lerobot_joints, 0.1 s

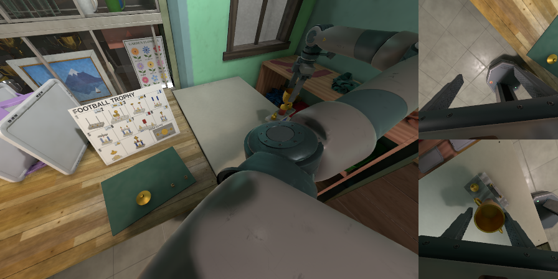R joints 71 123 -79 85 -79 85 119, 121 -849 301, 0 0 -100, -39 92 0, 76. L joints 109 71 -84 130 -70 104 -97, 411 364 396, 0 0 -100, 37 -93 0, 128. Torso joints 851. Base. Head -55 50. Camera 96 -66 713, 37 -53 -76, -82 -57 0
{"right_j1.pos": 70.6, "right_j2.pos": 123.5, "right_j3.pos": -79.4, "right_j4.pos": 84.9, "right_j5.pos": -79.0, "right_j6.pos": 85.2, "right_j7.pos": 118.9, "right_grip.pos": 60, "left_j1.pos": 108.9, "left_j2.pos": 71.5, "left_j3.pos": -84.4, "left_j4.pos": 130.1, "left_j5.pos": -69.8, "left_j6.pos": 103.8, "left_j7.pos": -96.8, "left_grip.pos": 100, "t1.pos": 850.8, "forward.pos": 0.0, "left.pos": 0.0, "turn_left.pos": 0.0, "pan.pos": -55.1, "tilt.pos": 49.7}

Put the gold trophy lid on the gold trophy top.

{"right_j1.pos": 69.9, "right_j2.pos": 123.8, "right_j3.pos": -77.6, "right_j4.pos": 84.7, "right_j5.pos": -78.7, "right_j6.pos": 86.5, "right_j7.pos": 118.6, "right_grip.pos": 60, "left_j1.pos": 108.8, "left_j2.pos": 71.5, "left_j3.pos": -84.4, "left_j4.pos": 130.2, "left_j5.pos": -69.8, "left_j6.pos": 103.7, "left_j7.pos": -96.7, "left_grip.pos": 100, "t1.pos": 851.0, "forward.pos": 0.0, "left.pos": 0.0, "turn_left.pos": 0.0, "pan.pos": -55.0, "tilt.pos": 49.7}
